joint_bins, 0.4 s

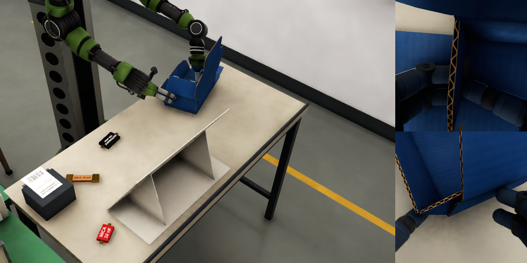R joints 9 -13 89 40 -98 -11, 387 -111 859, 46 57 -68, 88 -38 27, 68, tips 0 -43 143, 12 43 145, -12 40 143. L joints -9 -3 77 39 -59 75, 481 114 803, 30 8 -95, -2 -100 -9, 0, tips 0 7 127, 12 -9 129, -12 -8 128. Torso joints 784. Base. Camera 941 -1391 2012, -22 69 -69, 93 35 5

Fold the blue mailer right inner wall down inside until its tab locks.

121 128 131 134 132 125 75 128 140 130 128 120 131 128 120 131 128 128 128 128 128 128 0 128 128 128 128 128 128 128 128 128 128 128 128 128
